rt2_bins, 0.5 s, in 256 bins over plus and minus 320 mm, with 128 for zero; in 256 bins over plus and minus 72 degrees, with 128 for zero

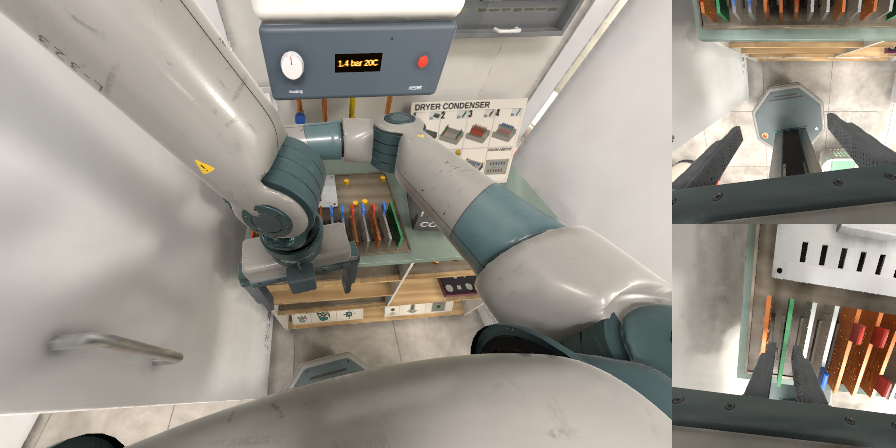R 577 101 93, 0 0 -100, -14 -99 0, 24. L 280 -1 233, 0 0 -100, 0 -100 0, 128. Camera 128 -16 632, 59 -14 -80, -22 -97 0

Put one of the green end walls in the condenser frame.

0 128 128 117 128 128 128 208 128 128 128 128 128 128 0
